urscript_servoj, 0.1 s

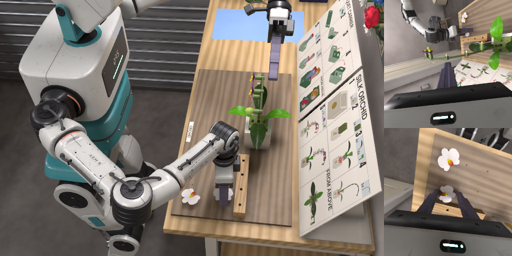R joints 88 41 -98 99 87 -81 51, 466 -183 35, -1 0 -100, -14 99 0, 62. L joints 96 30 -80 63 140 -70 30, 580 16 326, -1 -87 -50, 0 50 -87, 0. Torso joints 380. Base. Camera 549 -896 1149, -15 64 -75, 99 16 -6
servoj([1.5299, 0.7073, -1.7085, 1.7323, 1.5200, -1.4161, 0.8932]) # right
rq_move(131) # right
servoj([1.6720, 0.5308, -1.4017, 1.0995, 2.4371, -1.2302, 0.5196]) # left
rq_move(255) # left
set_torso([0.380])
set_base([0.000, 0.000, 0.0000])

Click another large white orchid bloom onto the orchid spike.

rq_move(139) # right
